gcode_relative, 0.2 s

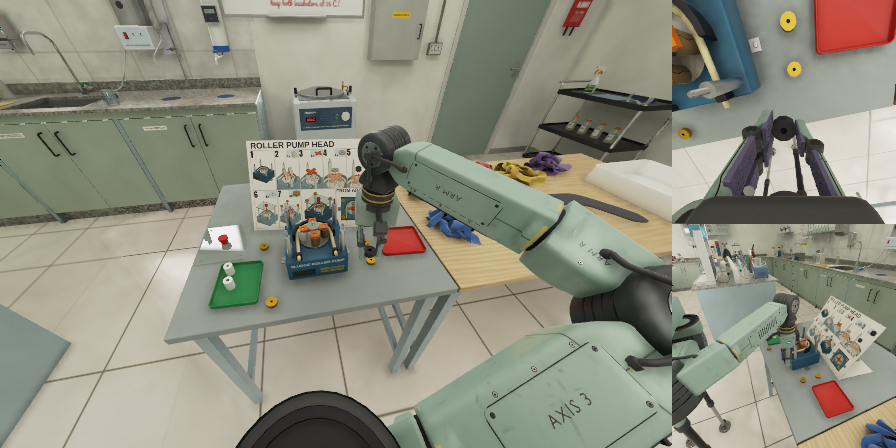R 594 -162 916, 0 0 -100, -22 -98 0, 27. Base. Camera 239 -15 1312, 75 -13 -65, -18 -98 0

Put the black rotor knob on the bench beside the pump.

G91 G1 X-7.5 Y-7.2 Z-49.1 A0.0 B-0.1 C-5.4 S17.7
